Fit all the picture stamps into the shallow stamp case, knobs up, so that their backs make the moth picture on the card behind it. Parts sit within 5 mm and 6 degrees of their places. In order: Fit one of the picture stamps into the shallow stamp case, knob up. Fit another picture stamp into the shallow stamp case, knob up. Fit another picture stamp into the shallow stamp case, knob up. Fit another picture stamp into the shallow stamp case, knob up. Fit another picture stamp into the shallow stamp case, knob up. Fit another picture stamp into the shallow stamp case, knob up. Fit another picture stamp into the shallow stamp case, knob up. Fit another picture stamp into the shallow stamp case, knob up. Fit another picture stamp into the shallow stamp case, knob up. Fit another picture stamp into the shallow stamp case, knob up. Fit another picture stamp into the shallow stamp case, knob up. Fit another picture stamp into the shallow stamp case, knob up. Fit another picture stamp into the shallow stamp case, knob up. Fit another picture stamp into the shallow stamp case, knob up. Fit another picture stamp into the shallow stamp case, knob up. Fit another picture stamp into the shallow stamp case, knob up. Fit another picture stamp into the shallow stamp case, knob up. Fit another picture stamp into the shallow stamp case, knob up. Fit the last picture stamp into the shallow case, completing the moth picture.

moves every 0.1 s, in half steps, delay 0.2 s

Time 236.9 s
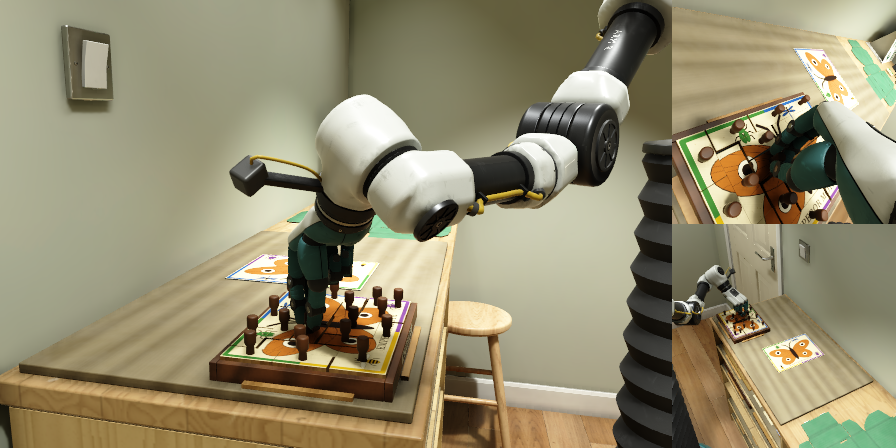C511 R494556402498600503467497594002t515537625i524556626m506552625r489543556l478542551e570508423

Rt500499500i500499500m500499500
Rt500498500i500502500m500502500
Rt500496500i500505500m500505500
Rt500491500i500511500m500514500r500499502l500499501
Rt500489499i499512499m500516499r500500504l500500503
Rt500494500i500507500m500510500r500499504l500499503
Rl501498506
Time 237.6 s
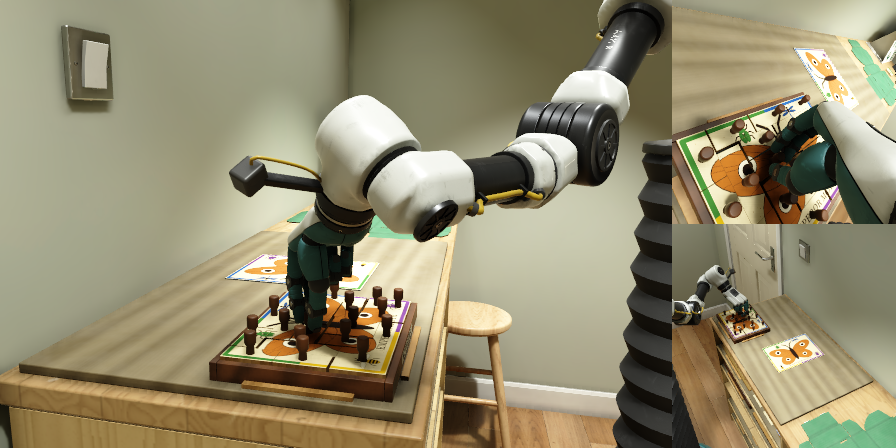C511 R494556402498600503467497594013t515532625i524561626m506558625r490543556l478542551e569508423

Ri500499500r501497504
Rr501498504l500500503
R502492502r500499505l500500502
R504482501r500500502
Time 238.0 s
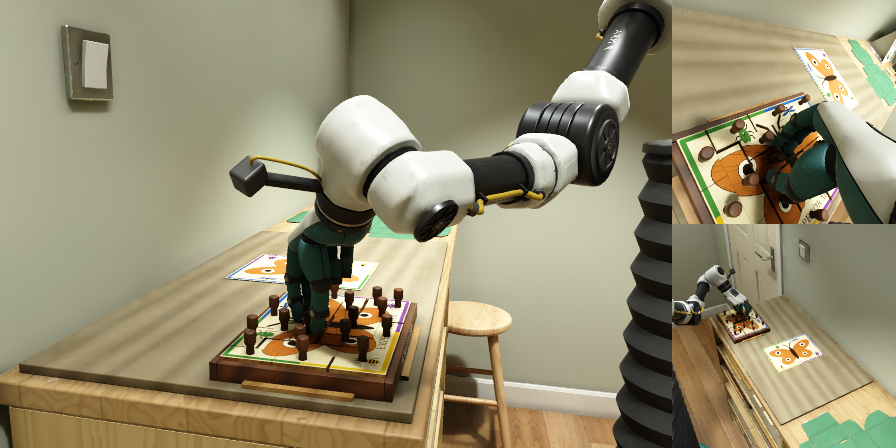C511 R494556402498600503467497594027t515526625i524568626m506568625r490542561l478540556e570508423

R504466501r500500502l501499501
R504448499r500500501
R503436493500494500500
R505428483500486500500
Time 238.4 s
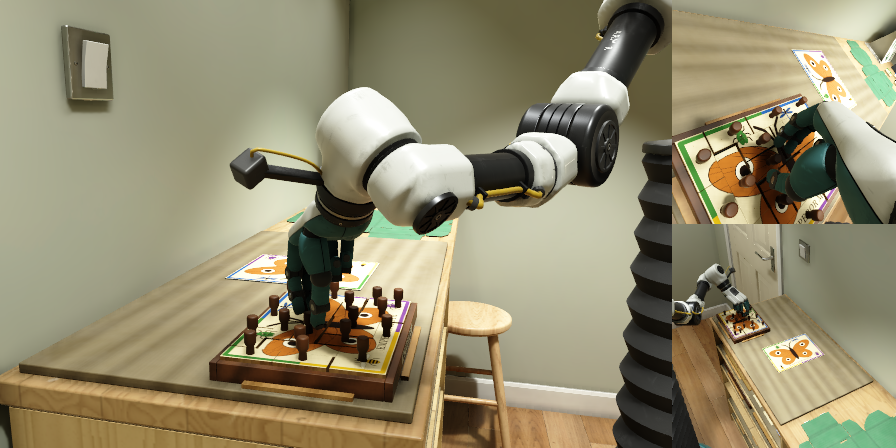C511 R494553403498600503467497594027t515526625i524567625m506568625r490540565l478539559e570508423

R512430465500472498500
R517436450500456498500
R521450435500442498500
R524468422498430498500
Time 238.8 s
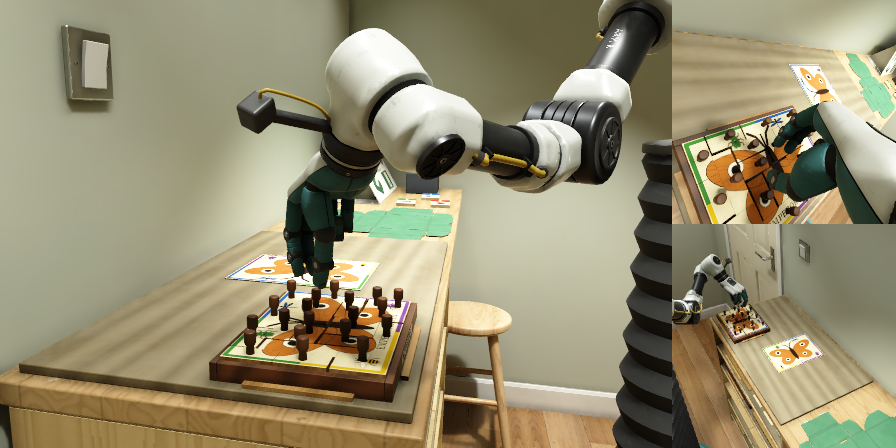C511 R494541399498600502458497591027t515526625i524567625m506568625r490540566l479539559e570508421

R525484416498426498500
R525494416500424498500
R522496421500428498500
R522498431498438498500
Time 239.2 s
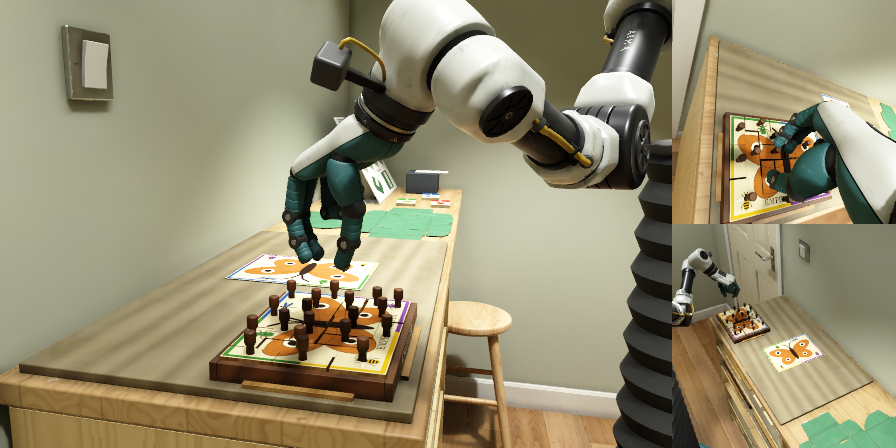C511 R498534387499600501427499569027t515526625i524567625m506568625r490540566l479539559e578509417

R517496448496452501500
R512496465498468500500
R507496482500482500500
R505496493
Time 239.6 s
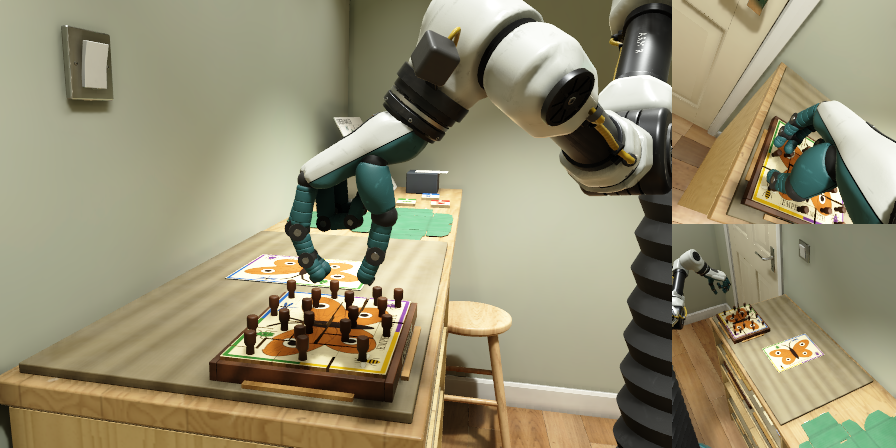C511 R502534371500600500404500526027t515526625i524567625m506568625r490540566l479539559e584511415

hold
hold
hold
hold
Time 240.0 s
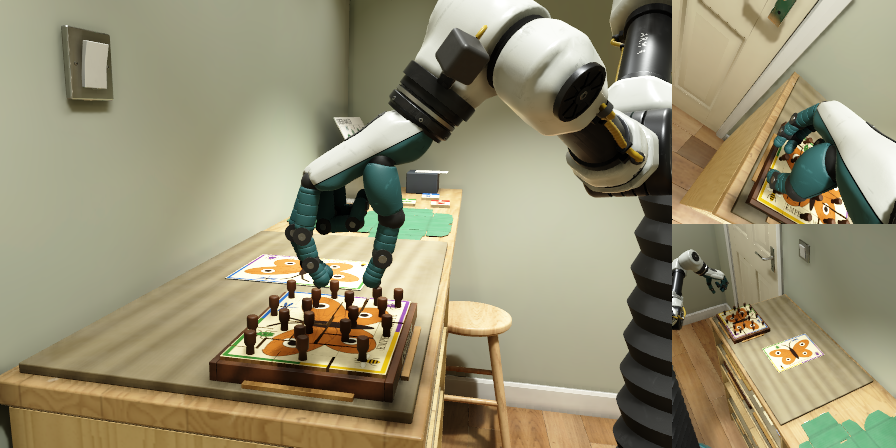C511 R503534369500600500402500518027t515526625i524567625m506568625r490540566l479539559e584511415

hold
hold
hold
hold
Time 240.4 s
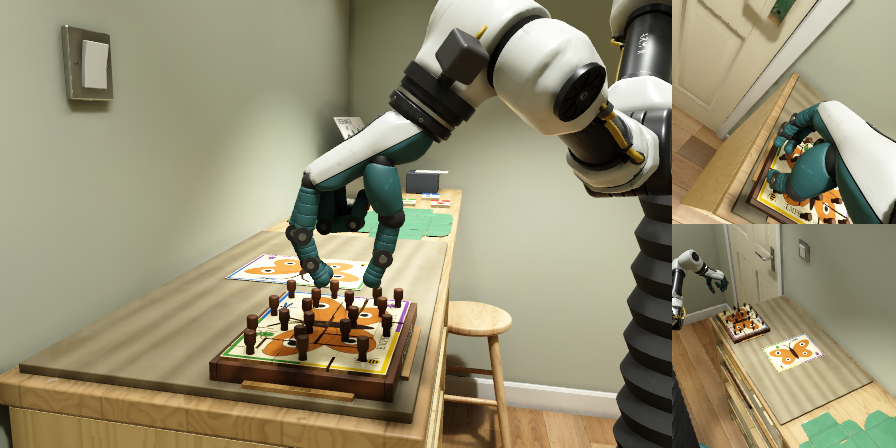C511 R503534369500600500402500519027t515526625i524567625m506568625r490540566l479539559e584511415

hold
hold
hold
hold
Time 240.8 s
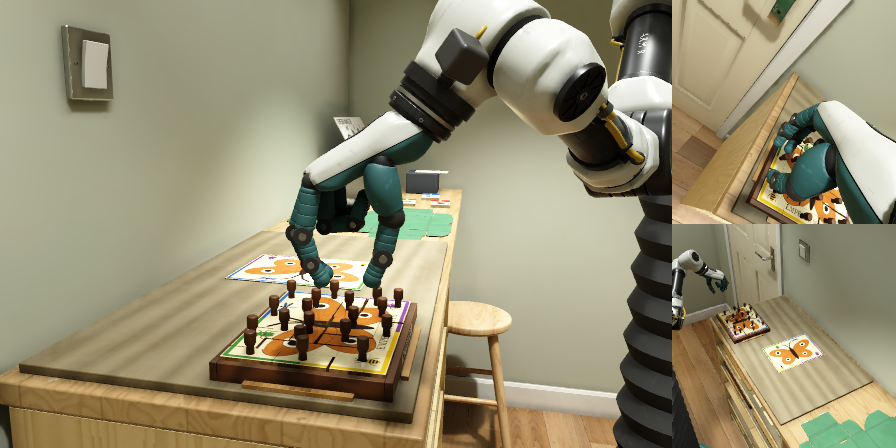C511 R503534369500600500402500519027t515526625i524567625m506568625r490540566l479539559e584511415

done
